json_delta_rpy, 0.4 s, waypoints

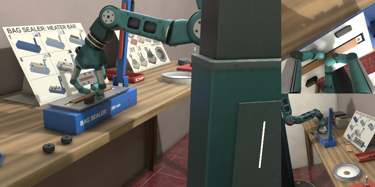R 261 307 70, 12 -5 -99, -16 -99 3, 10, tips 0 -20 138, 0 0 125, -18 10 137. Base. Camera -702 353 326, 95 -19 -26, -20 -98 0

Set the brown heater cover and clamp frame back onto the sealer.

{"arm": {"position": {"x": -0.2, "y": 0.0, "z": -2.9}, "rotation": {"roll": 0.1, "pitch": 0.0, "yaw": 0.0}, "grip": 0.08, "thumb": {"thumb_x": 0.0, "thumb_y": -2.1, "thumb_z": 0.1}, "index": {"index_x": 1.2, "index_y": 1.1, "index_z": 0.6}, "middle": {"middle_x": -1.0, "middle_y": 0.0, "middle_z": 0.0}}, "base": {"forward": -0.3, "left": 0.0, "turn_left": 0.0}}
